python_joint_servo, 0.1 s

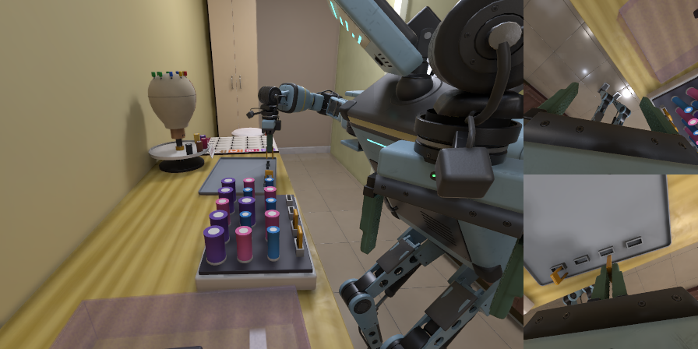R joints 123 104 -78 123 -84 100 -136, 321 -510 103, 1 0 -100, -42 -91 0, 7. L joints 18 125 32 119 125 -85 70, 404 331 219, 0 0 -100, 47 -88 0, 110. Torso joints 314. Base. Camera 619 498 414, -23 -90 -38, -97 26 -2
right.servo_j([2.146, 1.824, -1.356, 2.152, -1.460, 1.739, -2.373])
right.gripper.move(0.007)
left.servo_j([0.315, 2.177, 0.563, 2.072, 2.188, -1.483, 1.220])
left.gripper.move(0.110)
torso.move(0.314)
base.move(0.000, 0.000, 0.000)

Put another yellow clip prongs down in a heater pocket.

right.servo_j([2.181, 1.767, -1.227, 2.137, -1.363, 1.870, -2.202])
right.gripper.move(0.000)
left.servo_j([0.314, 2.177, 0.563, 2.071, 2.188, -1.483, 1.220])
